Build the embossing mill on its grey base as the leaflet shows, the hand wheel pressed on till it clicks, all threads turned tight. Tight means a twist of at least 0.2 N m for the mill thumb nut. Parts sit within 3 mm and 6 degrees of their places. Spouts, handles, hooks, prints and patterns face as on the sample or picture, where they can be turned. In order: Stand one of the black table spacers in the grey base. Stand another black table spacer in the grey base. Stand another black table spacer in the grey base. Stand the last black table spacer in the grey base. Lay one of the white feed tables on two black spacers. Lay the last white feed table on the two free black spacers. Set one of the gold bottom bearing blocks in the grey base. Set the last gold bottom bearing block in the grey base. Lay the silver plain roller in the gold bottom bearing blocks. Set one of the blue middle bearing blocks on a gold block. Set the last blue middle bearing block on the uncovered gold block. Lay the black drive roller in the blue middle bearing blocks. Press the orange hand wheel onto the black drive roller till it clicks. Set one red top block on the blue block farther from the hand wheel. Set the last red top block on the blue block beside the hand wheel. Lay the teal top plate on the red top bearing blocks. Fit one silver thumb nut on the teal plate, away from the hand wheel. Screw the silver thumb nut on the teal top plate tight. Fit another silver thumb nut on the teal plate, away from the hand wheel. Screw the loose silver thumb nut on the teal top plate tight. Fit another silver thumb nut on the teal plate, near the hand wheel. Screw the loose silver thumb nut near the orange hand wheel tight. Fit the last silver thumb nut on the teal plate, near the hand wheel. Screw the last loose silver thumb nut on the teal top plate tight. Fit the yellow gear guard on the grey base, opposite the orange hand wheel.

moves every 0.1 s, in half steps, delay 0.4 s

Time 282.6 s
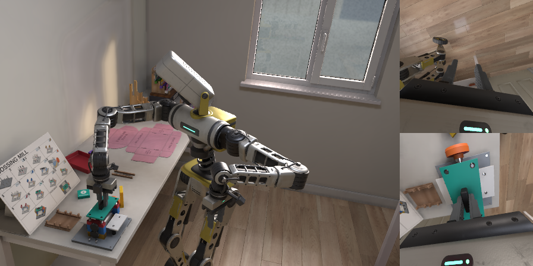C527 R413749547499600501597501476013e405679617 L527726499499600501430500429040e597681516

R500506500
R500510500
R500512500
R500514500
R500512500
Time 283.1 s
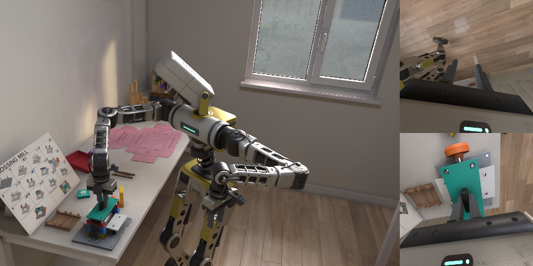C527 R413750547499600501597501476013e405680617 L527726499499600501430500429040e597681516

R500510500
R500506500
hold
R500502502500500500500
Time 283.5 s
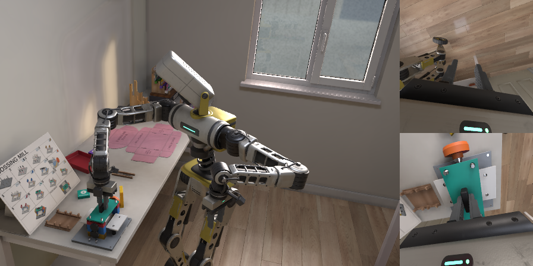C527 R413753547499600501597501476013e405681616 L527726499499600501430500429040e597681516

hold
hold
R500504500500500500513
hold
R500500500
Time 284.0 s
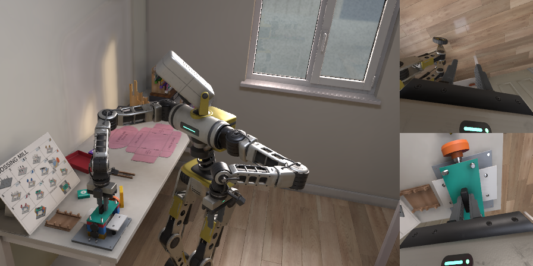C527 R413754547500600500597500476013e405682616 L527726499499600501430500429040e597681516

hold
hold
hold
R500490500
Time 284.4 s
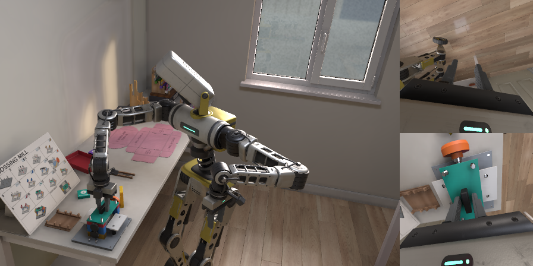C527 R413755547500600500597500476026e405683616 L527726499499600501430500429040e597681516

R500480500
R497470506500502500500
R492464515500508500500
R487466531500516500500
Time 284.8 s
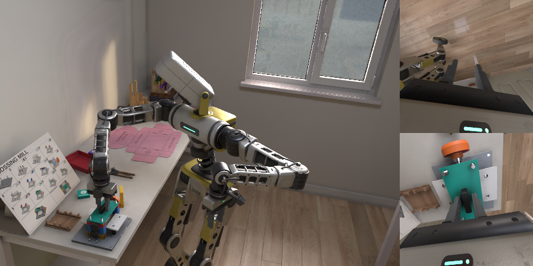C527 R413754547500600500597500476026e405682617 L527726499499600501430500429040e597681516

R479476550500524500518e479476548
R469492569500532500500
R466508583500538500500
R463516589500542500500
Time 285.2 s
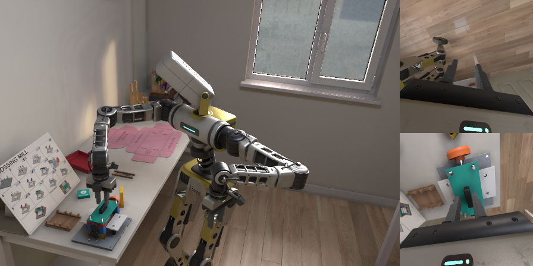C527 R412747551500600500595500470026e403678621 L527726499499600501430500429040e597681516

R461518591500544500500
R461518591502544500500
R461518591502544498500e496502584
R461518591500544500500e502500585
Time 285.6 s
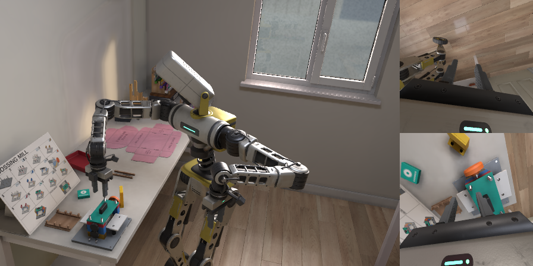C527 R405747566499600500586500448044e398676633 L527726499499600501430500429040e597681516

R461516591500544500500
R461516593500542500500
R461516593500542500500
R463518591502544500500
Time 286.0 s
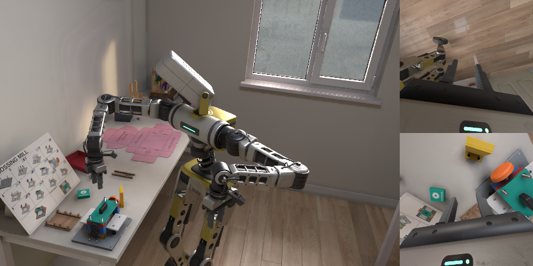C527 R397751586500600500563500422044e396678653 L527726499499600501430500429040e597681517

R461518591502544500500
R461518591500544500500
R461518591500542500500
R461518589500542500500
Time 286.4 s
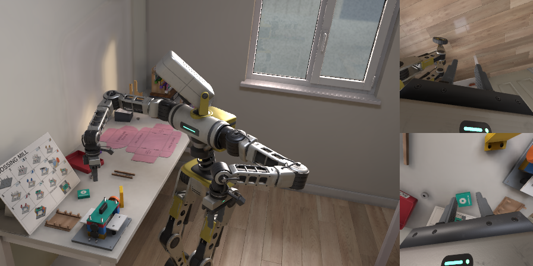C527 R387755609500600500530500405044e400680677 L527726499499600501430500429040e597681517

R464520583502540500500
R471528570502534500500
R477536552500524500500
R487540533500516500500
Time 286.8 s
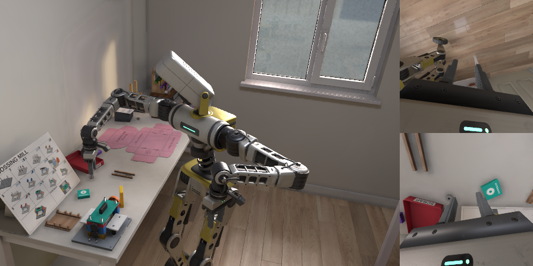C527 R378759629500600500497500400044e407682692 L527726499499600501430500429040e597681517

R492538515
R497530506
R500520502500500500500
hold
